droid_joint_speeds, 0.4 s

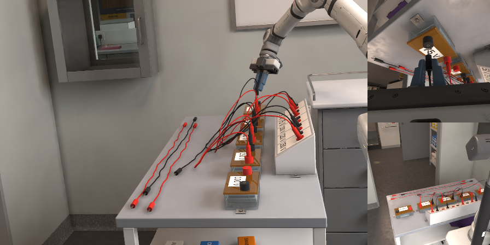R joints 53 49 74 33 76 -129, 516 -414 119, 28 51 -81, -88 47 -1, 12. Torso joints 518. Camera 351 1624 516, 22 -94 -25, -97 -21 -9

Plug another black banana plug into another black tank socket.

[0.00, 0.01, 0.00, 0.00, 0.01, 0.00, 1.00, 0.000]
